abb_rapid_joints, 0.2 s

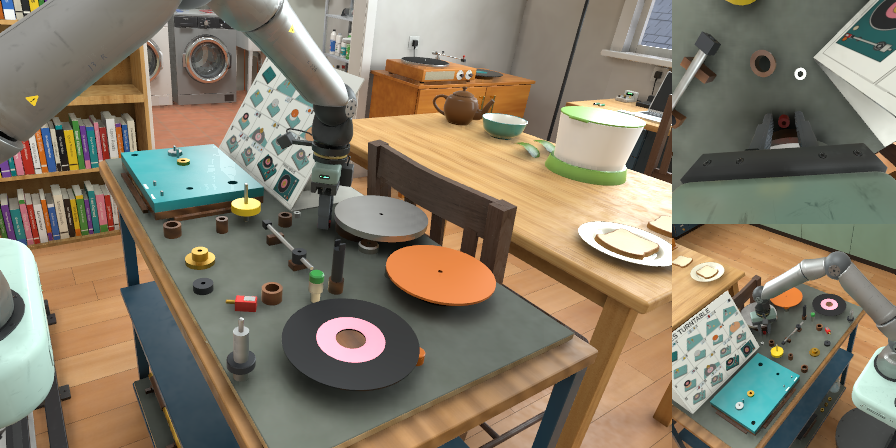R joints -3 47 13 84 -12 51 60, 628 122 830, 0 0 -100, 64 77 0, 31. Torso joints 469. Base. Camera 155 -609 1249, 51 74 -44, 85 -53 8
MoveAbsJ [-3.0,46.9,13.3,83.7,-12.3,51.0,60.1], vmax, fine, tool0;
g_MoveTo 31.1;
Set_torso [468.9];
Set_base [0.0,0.0,0.0];

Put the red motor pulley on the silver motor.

MoveAbsJ [-3.1,47.3,13.2,83.7,-12.4,50.5,60.2], vmax, fine, tool0;
Set_base [0.0,-0.1,0.0];
